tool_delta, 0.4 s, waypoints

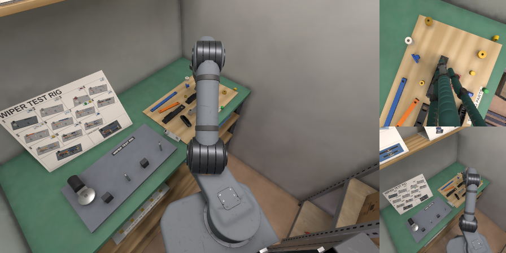R 70 654 813, 4 88 46, 91 -23 35, 28. Camera 732, 0 79 61, 100 0 0

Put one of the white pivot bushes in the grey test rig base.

R432387422500497503472
